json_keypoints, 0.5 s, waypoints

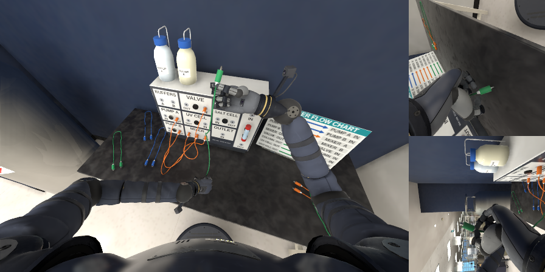R 443 -23 571, -33 80 50, 75 54 -38, 0, tips 16 36 107, 19 51 108, 7 45 64, -10 42 57, -22 41 52. L 399 12 33, 75 9 -65, 22 90 38, 11, tips 17 -28 106, 18 -64 107, 6 -44 73, -10 -40 65, -21 -39 59. Base. Head 0 52. Camera 126 0 763, 62 0 -78, 0 -100 0
{"right": {"points": [483.2, -118.9, 511.1, 436.0, -28.0, 574.4, 450.9, -17.1, 566.8], "thumb": [16.2, 36.2, 106.9], "index": [19.1, 51.5, 108.2], "middle": [6.6, 44.6, 64.3], "ring": [-9.8, 42.0, 57.4], "little": [-22.0, 41.2, 52.3]}, "left": {"points": [308.9, 1.5, 110.8, 402.8, 26.0, 38.6, 396.0, -1.8, 26.9], "thumb": [17.0, -28.1, 105.9], "index": [17.8, -64.4, 106.8], "middle": [6.5, -43.7, 73.4], "ring": [-10.2, -40.1, 65.5], "little": [-21.3, -39.1, 59.3]}, "base": [0.0, 0.0, 0.000], "head": [0.000, 0.899]}

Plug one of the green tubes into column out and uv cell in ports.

{"right": {"points": [483.1, -119.0, 511.1, 436.0, -28.1, 574.5, 450.9, -17.2, 566.9], "thumb": [17.6, 41.8, 104.2], "index": [19.8, 47.5, 106.0], "middle": [6.6, 45.0, 64.0], "ring": [-9.9, 42.0, 57.3], "little": [-21.3, 41.2, 51.7]}, "left": {"points": [309.1, 1.2, 110.8, 402.4, 22.7, 37.3, 397.0, 0.8, 28.1], "thumb": [18.0, -32.5, 106.5], "index": [18.3, -61.3, 108.1], "middle": [6.5, -43.8, 74.4], "ring": [-10.2, -40.1, 66.3], "little": [-21.7, -38.9, 59.3]}, "base": [0.1, 0.0, 0.000]}
